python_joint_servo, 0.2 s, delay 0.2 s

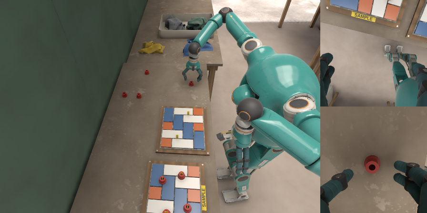R joints 69 102 -75 128 91 -68 -127, 325 -384 54, 0 -1 -100, -98 19 0, 67, tips 0 -43 145, 12 41 147, -12 41 146. L joints 83 101 -43 121 -62 105 -43, 322 346 284, 0 0 -100, 0 -100 0, 126, tips 0 75 145, 12 -74 147, -12 -74 147. Torso joints 475. Base. Camera 600 754 995, -3 -69 -72, -99 9 -5
right.servo_j([1.204, 1.787, -1.301, 2.227, 1.587, -1.184, -2.211])
right.gripper.move(0.067)
right.move_thumb(0.000, -0.043, 0.145)
right.move_index(0.012, 0.041, 0.147)
right.move_middle(-0.012, 0.041, 0.146)
left.servo_j([1.452, 1.766, -0.755, 2.112, -1.084, 1.825, -0.745])
left.gripper.move(0.126)
left.move_thumb(0.000, 0.075, 0.145)
left.move_index(0.012, -0.074, 0.147)
left.move_middle(-0.012, -0.074, 0.147)
torso.move(0.475)
base.move(0.000, 0.000, 0.000)

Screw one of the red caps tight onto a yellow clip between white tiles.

right.servo_j([1.200, 1.779, -1.304, 2.219, 1.582, -1.182, -2.213])
right.gripper.move(0.065)
right.move_thumb(0.000, -0.041, 0.145)
right.move_index(0.012, 0.039, 0.147)
right.move_middle(-0.012, 0.039, 0.146)
